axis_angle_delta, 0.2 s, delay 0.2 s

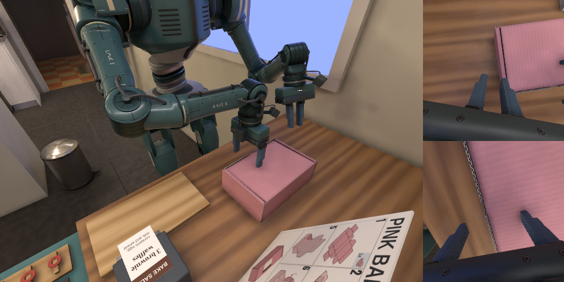R 401 -8 93, 4 -2 -100, 100 -5 4, 88. L 448 164 161, 31 -10 -95, -40 -92 -4, 22. Base. Camera 695 -396 514, -62 51 -60, 65 76 -3

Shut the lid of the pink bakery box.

right position: 0.0 -0.6 0.4; rotation: -0.15 -0.99 0.02 0.9; gripper: 8.8
left position: 0.3 -0.2 -0.1; rotation: 0.07 0.18 -0.98 1.5
base: 0.0 0.0 0.0
